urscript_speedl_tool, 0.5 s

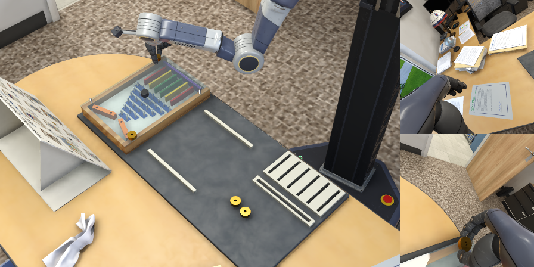R -187 1118 1295, 0 100 0, 5 0 100, 22, tips 14 29 124, 24 64 125, 7 66 126, -10 42 56, -22 41 51. L 495 776 639, 0 100 0, 58 0 82, 96, tips 15 12 123, 21 -106 124, 4 -106 125, -13 -107 122, -28 -104 102. Base. Camera 1189, -3 76 65, 100 4 0

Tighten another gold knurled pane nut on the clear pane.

speedl(in_tool([-0.001, 0.000, 0.000, 0.00, 0.00, -1.58]), a=5) # right
rq_move(166) # right
set_thumb([0.001, -0.014, 0.001]) # right
set_index([0.000, 0.012, 0.000]) # right
set_middle([0.000, 0.010, 0.000]) # right
set_ring([0.000, -0.005, 0.009]) # right
set_little([0.000, -0.001, 0.008]) # right
speedl(in_tool([-0.001, 0.001, 0.000, 0.00, 0.00, 0.00]), a=5) # left
rq_move(0) # left
set_thumb([0.000, 0.000, 0.000]) # left
set_index([0.000, 0.000, 0.000]) # left
set_middle([0.000, 0.000, 0.000]) # left
set_ring([0.000, 0.000, 0.000]) # left
set_little([0.000, 0.000, 0.000]) # left
set_base([0.000, 0.000, 0.000])
